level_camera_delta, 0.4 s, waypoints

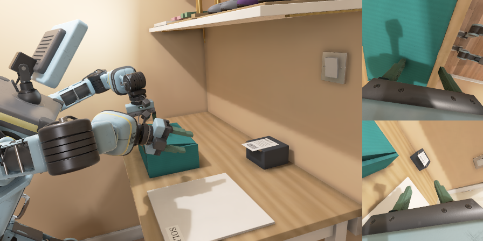R -16 343 861, 88 37 29, 44 -87 -21, 57. L -185 377 1115, 7 100 2, -96 7 -28, 85. Base. Camera 504, -3 30 95, 100 9 0

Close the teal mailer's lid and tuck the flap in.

R524498498470484500500 L499519500500500501499 B500500500
